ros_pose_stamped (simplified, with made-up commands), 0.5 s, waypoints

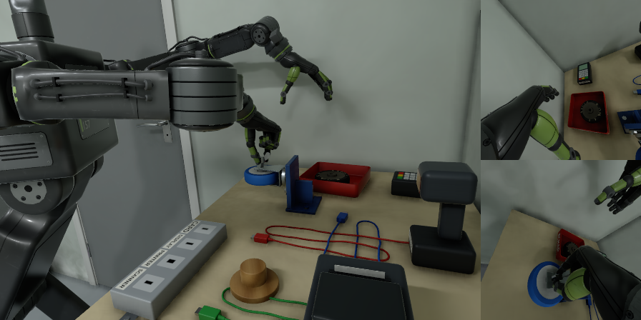R 478 90 125, 1 1 -100, 83 56 1, 4, tips 15 33 124, 16 59 126, 7 45 62, -10 43 56, -22 42 51. L 628 182 260, 0 -1 -100, -100 10 0, 96, tips 15 19 119, 21 -113 120, 4 -113 122, -13 -114 118, -28 -111 98. Base. Camera 375 -684 351, 6 96 -28, 99 -8 -8
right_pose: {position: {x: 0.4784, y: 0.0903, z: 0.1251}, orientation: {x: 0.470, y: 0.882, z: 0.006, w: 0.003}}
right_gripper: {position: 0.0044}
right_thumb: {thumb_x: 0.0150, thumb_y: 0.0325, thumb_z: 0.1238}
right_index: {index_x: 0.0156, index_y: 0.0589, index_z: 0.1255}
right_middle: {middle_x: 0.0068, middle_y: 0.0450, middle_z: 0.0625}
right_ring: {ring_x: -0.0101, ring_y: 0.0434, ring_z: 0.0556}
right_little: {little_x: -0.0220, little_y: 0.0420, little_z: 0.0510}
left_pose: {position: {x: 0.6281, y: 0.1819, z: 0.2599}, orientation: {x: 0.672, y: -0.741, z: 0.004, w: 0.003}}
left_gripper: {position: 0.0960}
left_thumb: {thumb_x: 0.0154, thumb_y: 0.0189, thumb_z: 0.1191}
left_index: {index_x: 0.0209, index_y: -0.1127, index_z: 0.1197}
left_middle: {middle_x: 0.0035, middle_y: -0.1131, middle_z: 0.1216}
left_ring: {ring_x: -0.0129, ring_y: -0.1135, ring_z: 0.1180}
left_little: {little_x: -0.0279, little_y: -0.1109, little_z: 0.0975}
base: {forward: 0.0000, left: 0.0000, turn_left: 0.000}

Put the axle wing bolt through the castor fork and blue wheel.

right_pose: {position: {x: 0.4782, y: 0.0904, z: 0.1174}, orientation: {x: 0.471, y: 0.882, z: 0.006, w: 0.003}}
right_gripper: {position: 0.0000}
right_thumb: {thumb_x: 0.0141, thumb_y: 0.0320, thumb_z: 0.1239}
right_index: {index_x: 0.0157, index_y: 0.0574, index_z: 0.1253}
right_middle: {middle_x: 0.0068, middle_y: 0.0450, middle_z: 0.0623}
right_ring: {ring_x: -0.0102, ring_y: 0.0437, ring_z: 0.0554}
right_little: {little_x: -0.0216, little_y: 0.0420, little_z: 0.0510}
left_pose: {position: {x: 0.6281, y: 0.1818, z: 0.2600}, orientation: {x: 0.672, y: -0.741, z: 0.004, w: 0.003}}
left_gripper: {position: 0.0959}
left_thumb: {thumb_x: 0.0152, thumb_y: 0.0190, thumb_z: 0.1190}
left_middle: {middle_x: 0.0036, middle_y: -0.1130, middle_z: 0.1215}
left_ring: {ring_x: -0.0128, ring_y: -0.1137, ring_z: 0.1179}
left_little: {little_x: -0.0277, little_y: -0.1104, little_z: 0.0974}
base: {forward: 0.0000, left: 0.0001, turn_left: 0.000}
